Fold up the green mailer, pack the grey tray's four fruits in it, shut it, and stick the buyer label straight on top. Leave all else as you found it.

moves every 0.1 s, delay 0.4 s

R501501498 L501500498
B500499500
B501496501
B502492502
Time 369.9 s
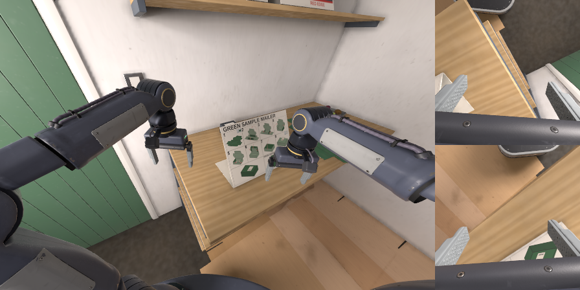C538 R559603330500600500400500510110e585542254 L463591336500600500400500509110e432541266

B503487504
B503483505
R502501499 B504479506
B505475507
L503500498 B507470509
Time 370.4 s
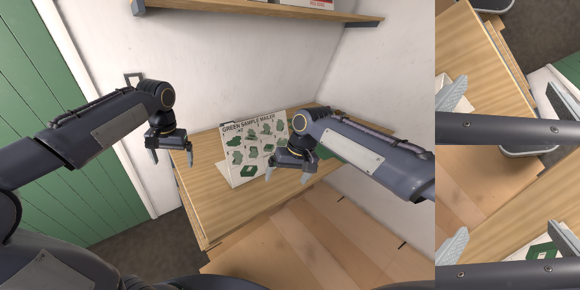C538 R559603330500600500400500510110e585542254 L463591336500600500400500510110e432541266

B507467510
B508463511
B509460511
B510455512
B510450510
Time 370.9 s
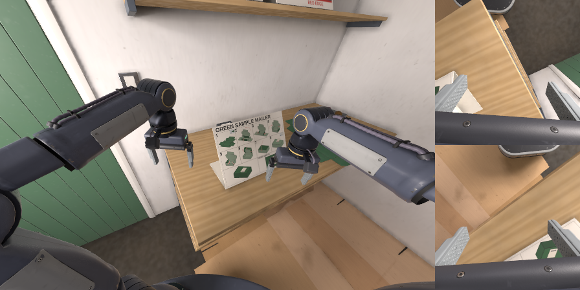C538 R560603330500600500400500510110e585542253 L464591336500600500400500510110e433541266

B511446515
B511445518
B512443518
B512442517
B514438518
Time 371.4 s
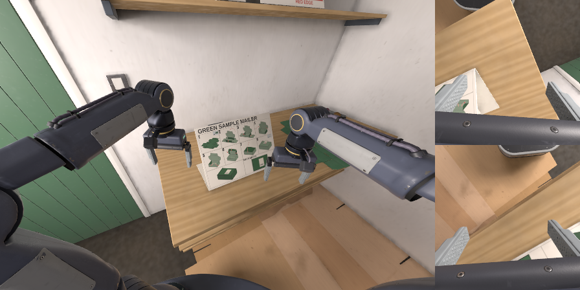C538 R555604331499600500400499510110e578542256 L459591337499600499400499510110e425542266

B515437518
B516433519
B516431520
B516429520
B516427521
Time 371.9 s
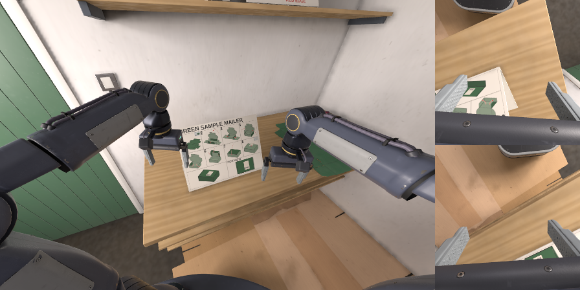C538 R554604331500600500400500510110e578543256 L458591337500600500400500510110e425542265

B516426521
B517423522
B517423522
B518423522
B518420523
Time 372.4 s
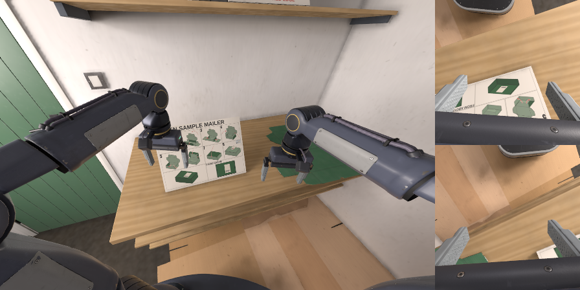C538 R554603331500600500400500509110e580542257 L458591337500600500400500509110e427542266

B518420522
B518420523
B518421523
B517423522
B517421522
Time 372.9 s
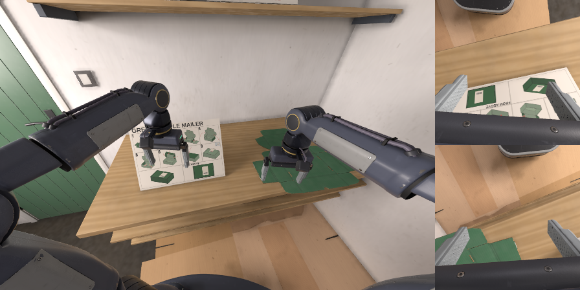C538 R554604331500600500400500510110e579542257 L458591337500600500400500510110e426542267

B518422522
B517423522
B516427521
B516427521
B516429520
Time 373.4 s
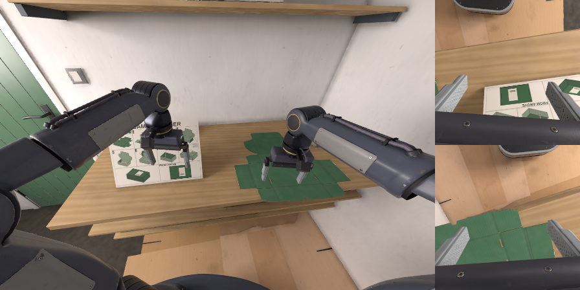C538 R555604331500600500400500510110e580543256 L459591337500600500400500510110e427542266

B515431519
B515428516
B517431519
B515436518
B512441518
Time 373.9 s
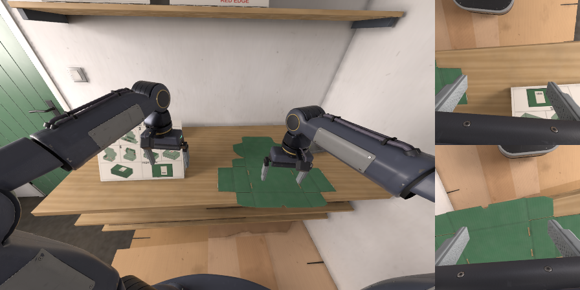C537 R558602333502600501400502509110e588543262 L462591340502600501400502509110e436543272

B512446517
B511451516
B511452515
B510454514
B509457512
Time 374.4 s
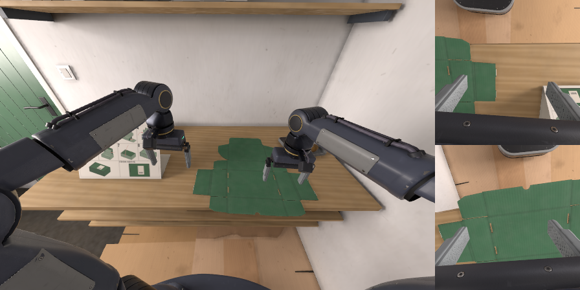C538 R557604331500600500400500510110e582543256 L460592337500600500400500509110e429542266

B508461511
B507464510
B507468509
B506471508
B505476507
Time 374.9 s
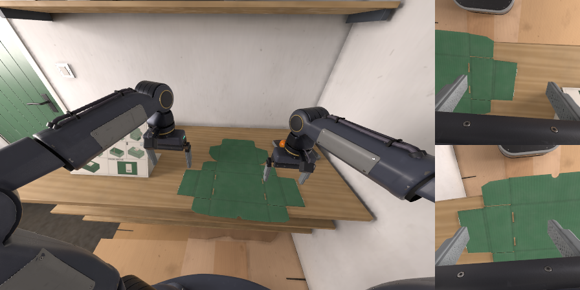C538 R557604331500600500400500510110e582543256 L461591337500600500400500510110e430542267

B504480506
B504483506
B503487504
B501492501
hold
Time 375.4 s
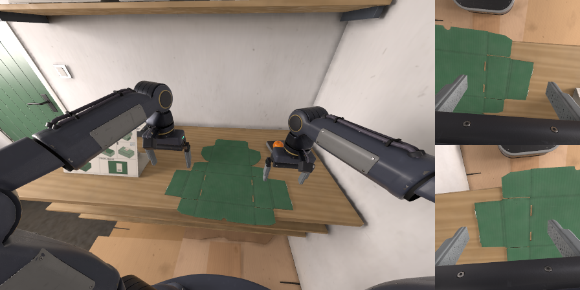C538 R554605331499600500400499510110e576543257 L458591337499600500400499510110e423542266

hold
hold
hold
hold
R498504501 L498504501
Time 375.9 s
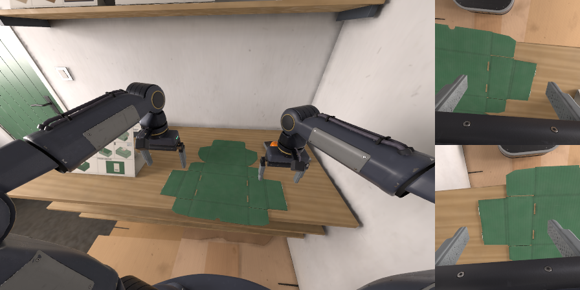C538 R551604332500600500400500509110e574543260 L454591338500600500400500509110e421542267

R498510501e502509494 L498511501e502509503
R499518501e502518494 L498519501e502518504
R500522502e502523494 L499523501e503523504
R499520502e502520495 L499521502e503520504
R498514501e502514495 L500515501e503514504
R499507501
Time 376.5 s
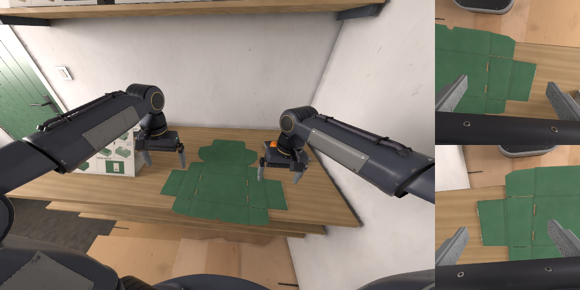C538 R550604332500600500400500510110e574543260 L454592338500600500400500509110e421542267

hold
hold
hold
L498502502
R498502502500500500495 L500503504500502500500
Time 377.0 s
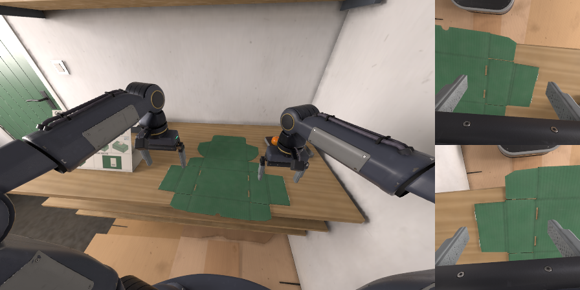C538 R551604332500600500400500510110e575543260 L455591338500600500400500509110e422542267

R496503505 L503505507500506500500
R493504508500500500486 L507508511500510500495
R491505511 L510510516500515500500
R490506512500501500477 L512512519500518500492
R490506513 L512512520500519500500
R490506513500500500491 L512512519500518499500
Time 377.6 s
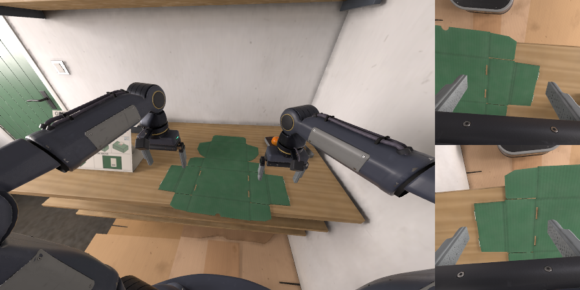C538 R550604333500600500400500510110e574543261 L456592339500600500401500515110e422542269

R490506513500500500500 L512512519500518499496
R489507513500501500491 L513512520500519500493
R490506513 L513512519500519500500
R490506513500501500491 L512512519500519500497
R490506513 L512512519500519500500
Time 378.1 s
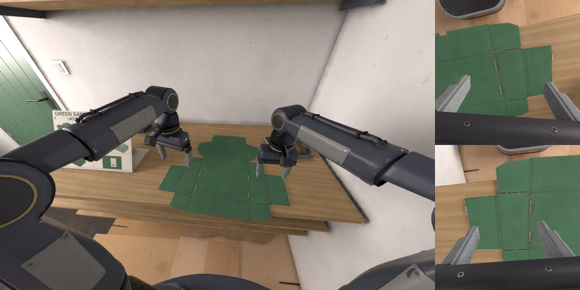C538 R545607338500600500401500510077e572544268 L462597348500600500410500544098e426544279

R490506513500500500491 L513512519500519500496
R490506513 L513512519500519500500
R489506513500501500491 L512512519500519500497
R490506512 L512511519500518500500
R490506513500500500491 L512512519500518499497
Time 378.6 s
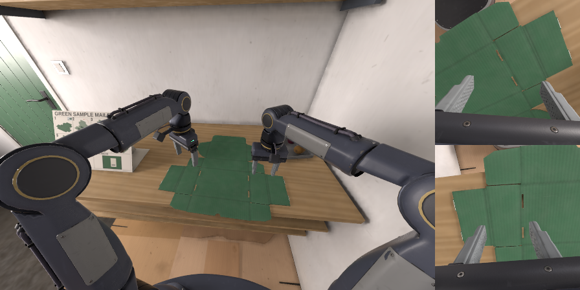C538 R541609345500600500401500512053e570546275 L469602358500600500430500572088e430547290

R490506513500500500500 L513512519501518499500
R489506513500501500491 L512512519501519500496
R490506512 L513512519500519500500
R491506512500500500491 L513512518500519500497
R490507512500500500500 L512511518500519500500
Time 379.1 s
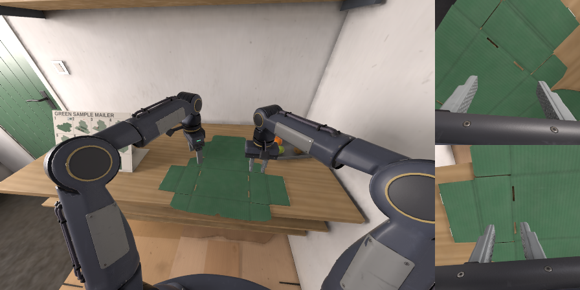C538 R536611351500600500401500512032e566548282 L476607367500600499458501591082e435552300

R489506513500501500493 L512511518500519500497
R489506513 L513512518500518500500
R491505511500500499495 L511511517501517500500
R493504509 L509509513500514499500
R494503506500500500500 L505506509500509499500
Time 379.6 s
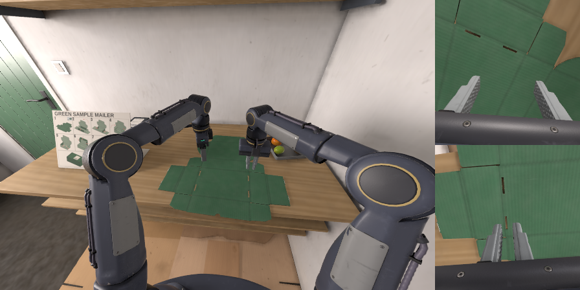C538 R531614357500600500401500513007e563551288 L483612376500600499491501600072e441559311

R497502503 L502504504
L499502501501501500497
L499501499500500500497
L499501499500500500500
L499502500
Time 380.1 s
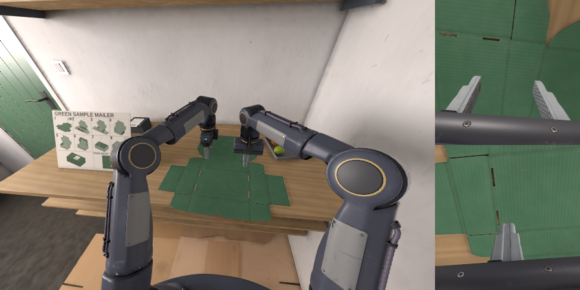C538 R528616361500600500401500514000e560553292 L488616383500600499514501599072e445564316

hold
hold
hold
hold
hold
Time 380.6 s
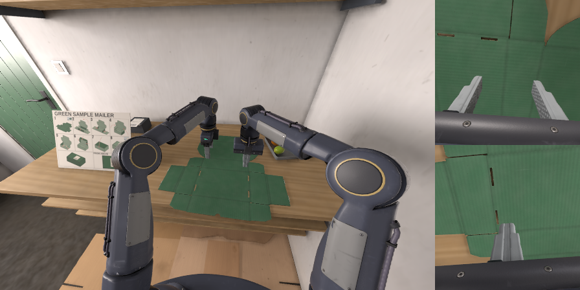C538 R528616361500600500401500514000e560553292 L488616383500600500514500599069e445564316

R498502501 L498502500
R497502501 L498503500
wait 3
R499512500 L498512499
R500524500 L499524499
R500538500500501500500 L499538499
R500545500 L499545499
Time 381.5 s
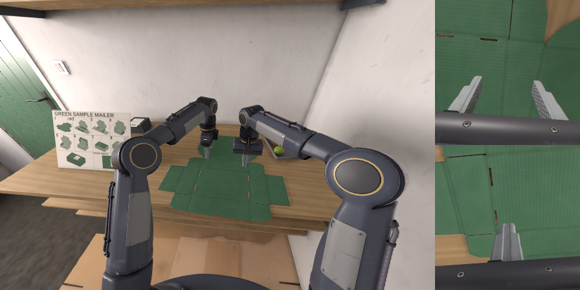C538 R528616361500600500401500514000e560553292 L488616383500600500514500599069e445564316

R499544499 L499544498
R499538499 L499539499
R499529500 L499530499
R500521501 L499522500
R499515501 L499515500
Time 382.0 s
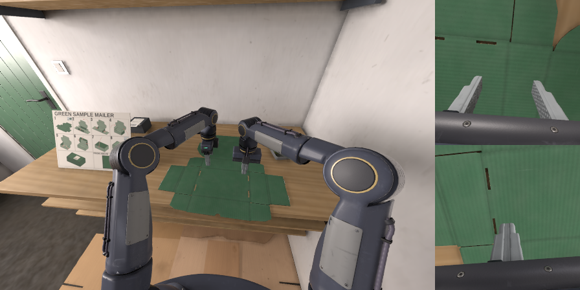C538 R528632361500600500401500515000e561555295 L488631383500600500514500599069e443566318

R499510500 L499511500
R499509500
L499509500
hold
hold
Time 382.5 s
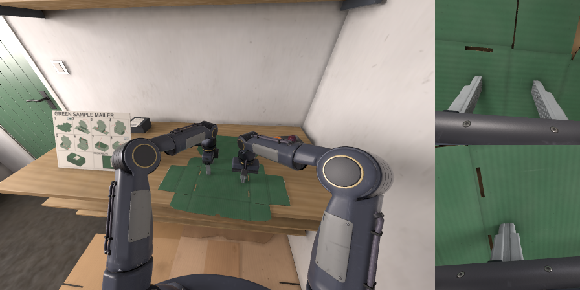C538 R528642361500600500401500515000e561557298 L488642383500600500514500599069e443568320

B497502500
B487508501
B473516501
B460524501
B453529502
B451532504
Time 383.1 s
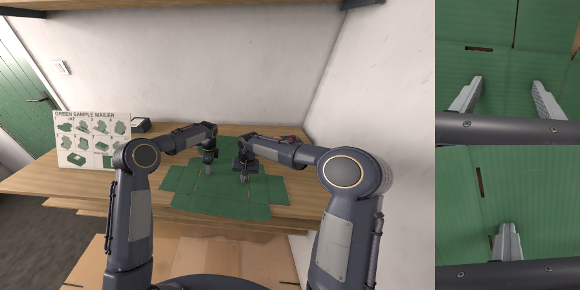C538 R528642361500600501401500515000e560556297 L488642383500600500514500599068e442568319

B455531503
B462526500
B475516500
L503509498500500501503
hold
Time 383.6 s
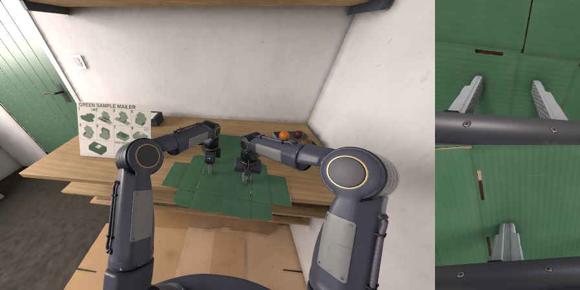C538 R534642361501600501401501515000e570556296 L494642382501600500514500599068e452568319

hold
hold
hold
hold
R502505510500493500500 L497505501500493500500
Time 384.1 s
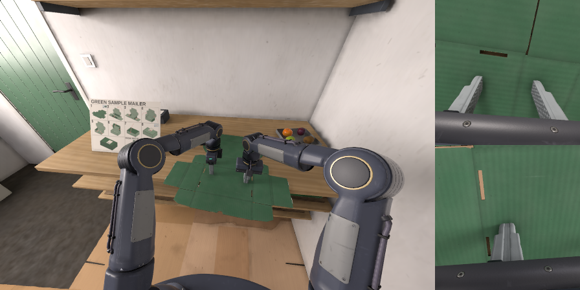C538 R534642360500600500401500515000e571556295 L494642381500600500514500599068e453568319

R502508518500488500500 L494508502500488500500
R503502510502492500500 L494510502500490500500
R502493490505499499500 L497511500500495500500
R500483470508504499500
R495477458509505499500 L498512500
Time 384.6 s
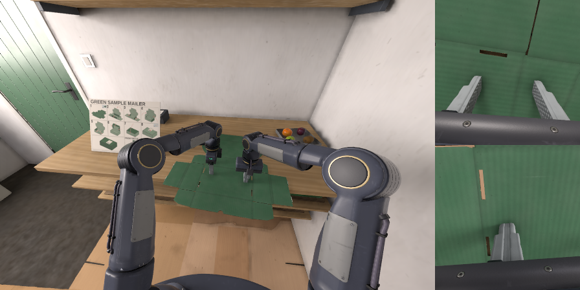C538 R534642363499600500400499507000e570558298 L493642382500600500506500600071e453567319

R489485453509503499500
R484495452508501499500
R480500451507500499500
R480501451507500499500
R479501450507500500500
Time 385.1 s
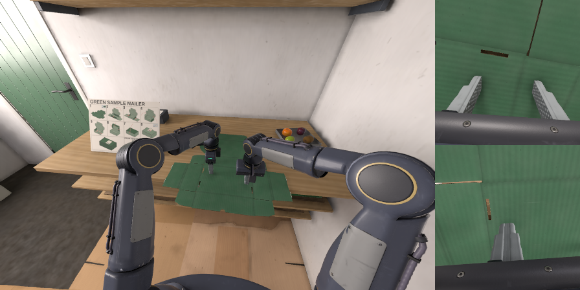C538 R532635349501599513400500510000e572548281 L493642382501600500504500600071e452567319

R480503451507500500500
R483511460508500499500
R487521471509500499500
R493530486508500500500
R499533502506500500500
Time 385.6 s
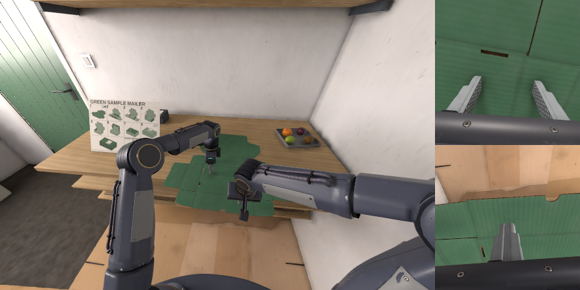C538 R521635324503597526400500510000e573541263 L493642383501600500504500600071e452568319

R502527512505500500500
R502515516504500500500
R502497514
R502481513501500500500
R502471513
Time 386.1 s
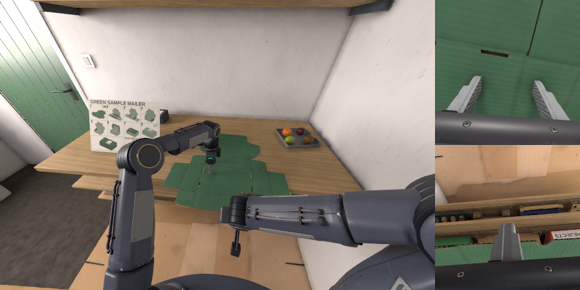C538 R518648319504592538400500510000e566541267 L493642382501600500503500600071e452567319

R502469516 L499512498
R504471519
R506474522
R509479524499500500500
R511483525498500500500
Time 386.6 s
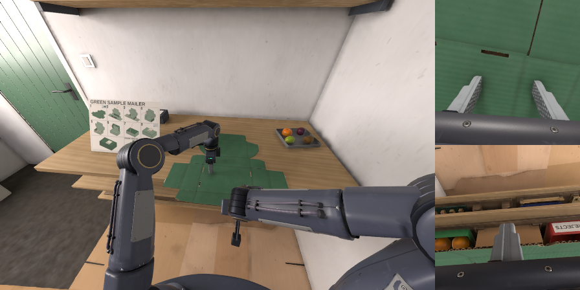C538 R519639325504592540401500510000e570541264 L492642383501600500502500600070e452568319

R512488527496500500500
R512493529495500501500
R509499530494500501500
R507505529494500501500
R505509524495500501500
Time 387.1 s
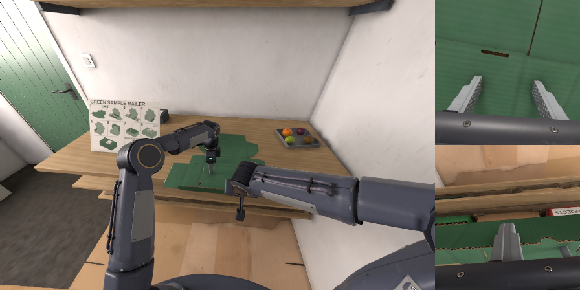C538 R523629337504593537400500510000e572542265 L493642383501600500501500600070e452568319

R503510517496500501500
R502508511
R502506508499500500500
hold
hold
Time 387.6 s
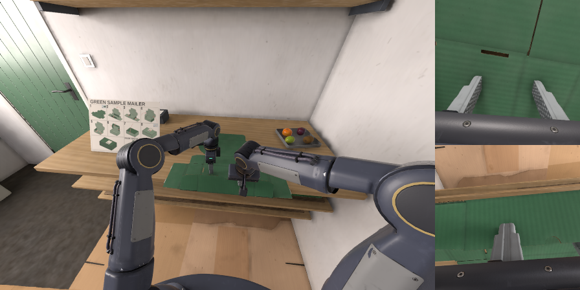C538 R525631349502596527400500510000e570545276 L493642383501600500501500600070e452568319

hold
hold
hold
hold
R502495494503500500500
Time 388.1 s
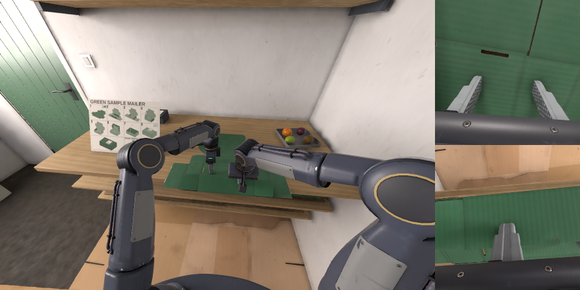C538 R525632351503597526400500510000e569546279 L493642383501600500501500600070e452568319

R502490484506499500500
R498491471508499499500
R495497462509500499500
R499506461510500502500
R509513466510499506500
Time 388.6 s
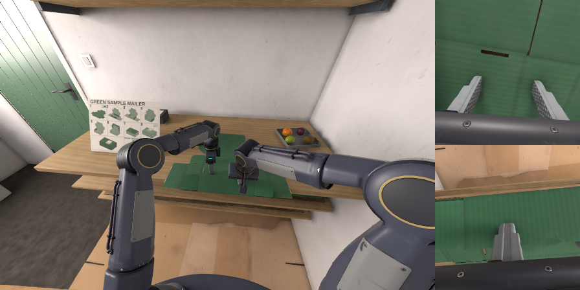C538 R526630348503596529400500509000e571544274 L493642383501600500501500600070e452568319

R527518477510498510500
R540518486510497513500
R546517492509497512500
R543513497506498508500
R539511501503499504500
